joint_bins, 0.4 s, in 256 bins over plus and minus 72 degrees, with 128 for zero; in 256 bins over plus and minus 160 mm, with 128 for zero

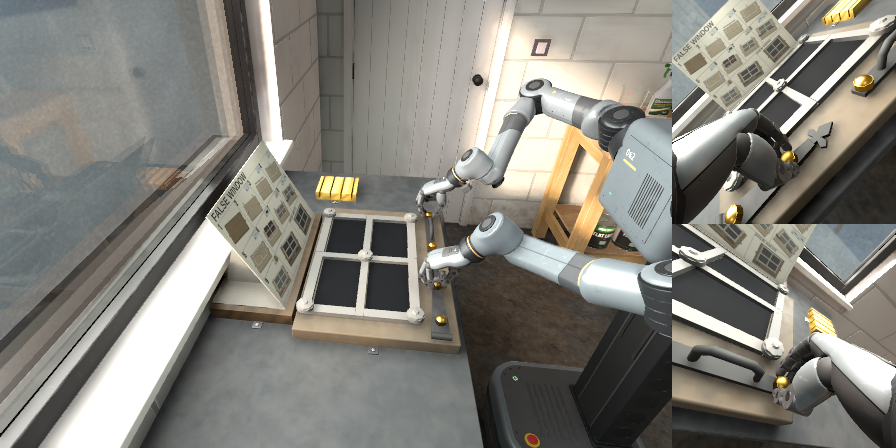R joints 66 79 -90 127 33 -63 100, 550 -226 26, 1 1 -100, 96 -28 1, 16, tips 16 32 123, 25 63 125, 6 65 124, -13 40 59. L joints 73 67 -95 123 34 -55 85, 550 103 26, 0 1 -100, -98 19 0, 14, tips 22 -32 123, 25 -65 125, 6 -60 123, -13 -41 59. Torso joints 672. Base. Camera 705 861 718, 12 -81 -57, -99 -13 -1

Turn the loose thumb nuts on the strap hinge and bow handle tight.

129 106 137 117 150 80 178 2 128 125 130 128 129 128 128 130 129 128 129 127 134 133 122 125 138 153 96 1 127 128 127 127 128 127 128 127 128 128 128 128 129 128 128 128
